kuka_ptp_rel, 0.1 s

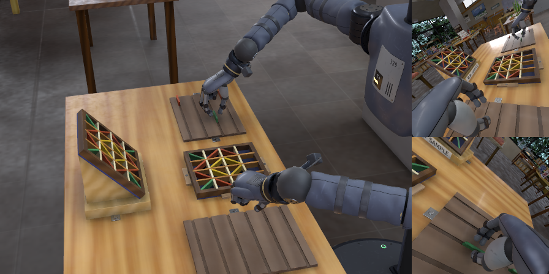R joints 89 77 -106 117 49 -51 59, 506 -352 36, -1 0 -100, 100 -5 -1, 16, tips 15 32 125, 24 64 125, 7 62 126, -10 41 66, -21 39 60. L joints 59 62 -63 98 112 -48 -32, 541 203 93, -1 -34 -94, -58 77 -27, 24, tips 15 -27 124, 24 -66 125, 6 -66 126, -10 -40 66, -21 -39 60. Torso joints 626. Base. Camera 832 1222 929, -16 -84 -53, -98 20 -3

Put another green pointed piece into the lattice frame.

R: PTP_REL {A1 1.65, A2 -0.11, A3 -2.09, A4 0.02, A5 -0.20, A6 0.47, A7 0.53}
R: GRIP(7.8)
R: SET_thumb({thumb_x 0.0, thumb_y 2.9, thumb_z -0.9})
R: SET_index({index_x 0.0, index_y -2.1, index_z 0.0})
R: SET_middle({middle_x 0.0, middle_y -3.2, middle_z -0.9})
L: PTP_REL {A1 0.39, A2 0.09, A3 0.09, A4 0.16, A5 0.00, A6 -0.31, A7 0.40}
L: GRIP(23.7)
SET_torso({t1 -3.8})
